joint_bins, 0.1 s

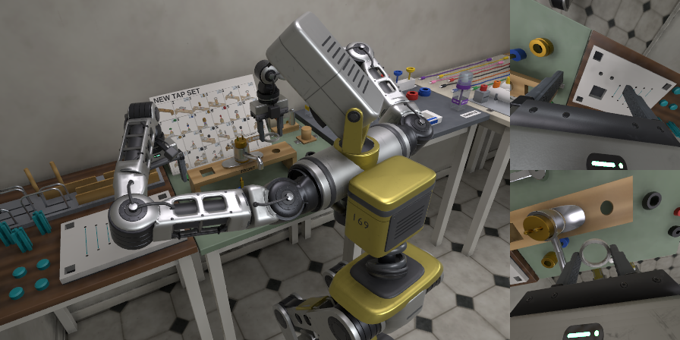R joints 118 15 -97 92 -63 90 -96, 402 -10 974, 0 0 -100, -17 -99 0, 54. L joints 136 76 -114 108 107 -107 32, 360 380 981, 0 0 -100, 0 100 0, 110. Torso joints 287. Base. Camera -442 565 1535, 71 -42 -56, -56 -83 -8

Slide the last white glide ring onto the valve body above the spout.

127 111 128 98 128 134 117 118 128 128 128 127 128 128 128 255 127 128 128 128
